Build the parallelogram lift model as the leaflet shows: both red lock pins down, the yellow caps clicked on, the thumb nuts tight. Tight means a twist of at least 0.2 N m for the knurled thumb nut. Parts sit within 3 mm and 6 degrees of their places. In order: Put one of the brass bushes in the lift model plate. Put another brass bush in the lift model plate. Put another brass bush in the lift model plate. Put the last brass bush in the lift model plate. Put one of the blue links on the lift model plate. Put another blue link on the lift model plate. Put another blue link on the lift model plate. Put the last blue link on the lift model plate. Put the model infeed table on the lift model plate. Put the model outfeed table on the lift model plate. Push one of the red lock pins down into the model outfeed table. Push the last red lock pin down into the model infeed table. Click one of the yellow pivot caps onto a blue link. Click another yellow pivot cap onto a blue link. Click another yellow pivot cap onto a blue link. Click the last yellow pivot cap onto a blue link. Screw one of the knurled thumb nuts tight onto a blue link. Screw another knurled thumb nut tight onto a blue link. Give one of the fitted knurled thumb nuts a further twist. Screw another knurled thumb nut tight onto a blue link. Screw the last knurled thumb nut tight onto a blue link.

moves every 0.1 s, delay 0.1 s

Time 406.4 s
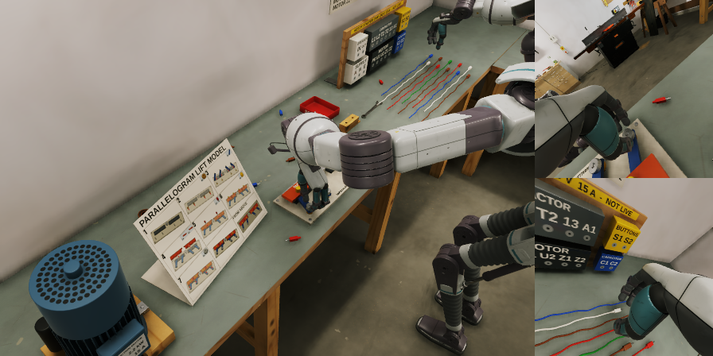C542 R710735761501600500483500599038t521528654i534587654m509587654e803661662 L536758504500600500434500575024t523465653i533419654m508422654e555656435

L499501499501446499500
L499500500501446500500m500498501e516504470
L500500499501446500500m500499500
L500499500501446500500
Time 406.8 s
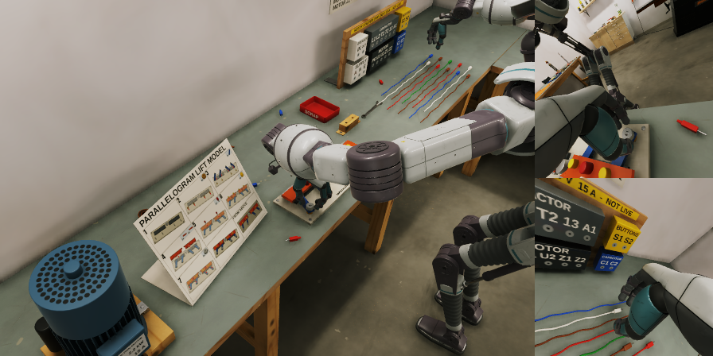C542 R710735761501600500483500599038t521528654i534587654m509587654e803661662 L535759504500600499401500510031t522468653i533417654m509417654e559658426

L500500499501447499500
L500500499502454499500
L500500499502464500500
L500502500501478500500
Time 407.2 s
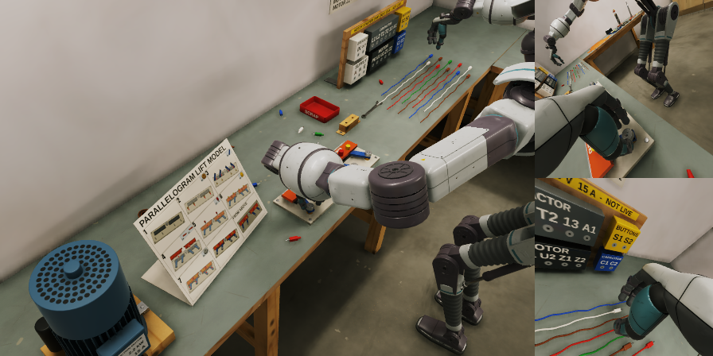C542 R710735761501600500483500599038t521528654i534587654m509587654e803661662 L535759503501600499419500441031t522468654i533417654m509416654e570661410

L500505500
L500506501
L500505500t500498499m500501500
L500503500t500494499i500503500m500504500
